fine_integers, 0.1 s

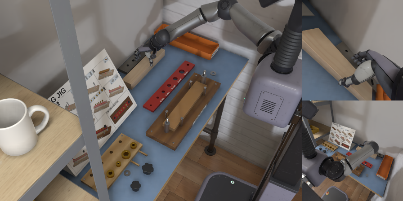R 649 -176 59, 0 0 -100, 100 -8 0, 68, tips 13 -1 104, 18 80 105, 3 79 105, -11 80 102. Base. Camera 54 883 1113, 31 -60 -74, -88 -47 0
64856,-17575,5885,23123,21239,67,6827,1276,-145,10424,1772,7960,10528,302,7926,10529,-1072,8001,10199,0,0,0

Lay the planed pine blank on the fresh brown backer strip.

64891,-17592,4192,23121,21243,62,6609,1275,108,10423,1770,7763,10528,303,7735,10529,-1071,7761,10198,3,7,0
